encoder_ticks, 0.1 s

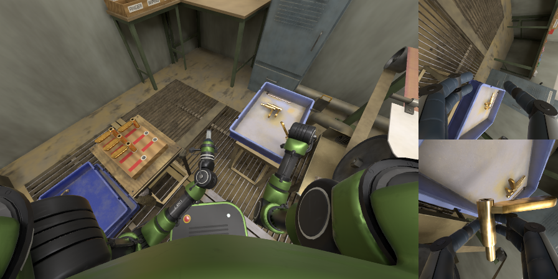R joints 28 1 126 -27 -108 -43, 478 -492 653, 67 -37 -65, 74 36 56, 21, tips 0 -21 146, 12 18 145, -12 18 146. L joints -52 -13 123 -79 -46 -109, 482 -35 676, 82 -13 -55, 55 -3 83, 52, tips 0 35 145, 12 -34 146, -12 -34 147. Torso joints 292. Base. Head -4 58. Camera 101 -6 1284, 53 -4 -85, -7 -100 0
2371,2063,3484,1738,823,1556,21,0,-21,146,12,18,145,-12,18,146,1461,1899,3447,1146,1530,811,52,0,35,145,12,-34,146,-12,-34,147,292,0,0,2048,2002,2708

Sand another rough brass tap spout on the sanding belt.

2302,2107,3461,1749,815,1462,6,0,0,138,12,0,137,-12,3,140,1465,1911,3405,1046,1534,840,53,0,35,146,12,-35,146,-12,-35,147,292,0,0,2048,2001,2708
